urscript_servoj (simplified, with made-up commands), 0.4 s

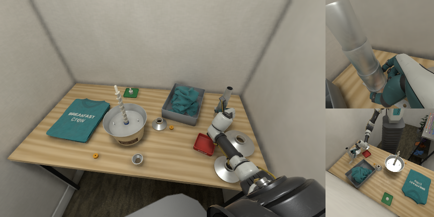R joints 3 33 72 -27 -48 144, 479 -601 116, 77 -19 -61, -24 -97 -1, 30, tips 14 16 124, 15 76 125, 7 45 63, -10 43 56, -22 42 51. Torso joints 446. Base. Head -23 46. Camera 66 -38 750, 64 -27 -72, -39 -92 0
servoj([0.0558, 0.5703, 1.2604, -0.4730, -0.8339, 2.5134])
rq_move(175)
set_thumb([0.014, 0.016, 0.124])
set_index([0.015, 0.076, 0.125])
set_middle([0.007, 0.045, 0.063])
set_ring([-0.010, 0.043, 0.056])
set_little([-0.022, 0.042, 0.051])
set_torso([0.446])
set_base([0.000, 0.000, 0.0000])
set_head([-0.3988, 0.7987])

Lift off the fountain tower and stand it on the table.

servoj([0.0662, 0.5654, 1.2134, -0.4944, -0.8089, 2.5416])
rq_move(216)
set_thumb([0.018, 0.043, 0.118])
set_index([0.018, 0.050, 0.118])
set_middle([0.007, 0.044, 0.063])
set_ring([-0.011, 0.042, 0.056])
set_little([-0.021, 0.041, 0.051])
set_base([0.000, 0.000, 0.0001])
set_head([-0.3972, 0.7990])
